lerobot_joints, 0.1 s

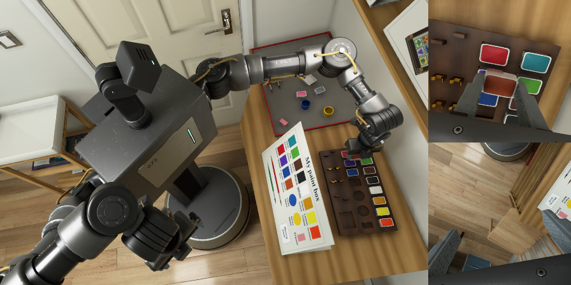R joints 144 26 -91 120 -83 53 -173, 353 -154 491, 0 0 -100, 0 100 0, 110. L joints 89 54 -108 78 -72 3 70, 534 489 81, 0 0 -100, 71 70 0, 41. Torso joints 787. Base. Camera 533 -78 1178, -39 21 -90, 73 67 -16
{"right_j1.pos": 143.5, "right_j2.pos": 25.7, "right_j3.pos": -91.0, "right_j4.pos": 120.0, "right_j5.pos": -83.2, "right_j6.pos": 52.7, "right_j7.pos": -172.7, "right_grip.pos": 100, "left_j1.pos": 88.9, "left_j2.pos": 53.5, "left_j3.pos": -107.8, "left_j4.pos": 78.1, "left_j5.pos": -71.6, "left_j6.pos": 3.1, "left_j7.pos": 70.0, "left_grip.pos": 37, "t1.pos": 787.2, "forward.pos": 0.0, "left.pos": 0.0, "turn_left.pos": 0.0}

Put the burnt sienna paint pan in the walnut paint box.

{"right_j1.pos": 143.5, "right_j2.pos": 25.7, "right_j3.pos": -90.9, "right_j4.pos": 120.1, "right_j5.pos": -83.2, "right_j6.pos": 52.7, "right_j7.pos": -172.6, "right_grip.pos": 100, "left_j1.pos": 87.9, "left_j2.pos": 46.1, "left_j3.pos": -106.4, "left_j4.pos": 73.2, "left_j5.pos": -72.3, "left_j6.pos": 3.4, "left_j7.pos": 73.4, "left_grip.pos": 32, "t1.pos": 787.2, "forward.pos": 0.2, "left.pos": 0.0, "turn_left.pos": 0.0}
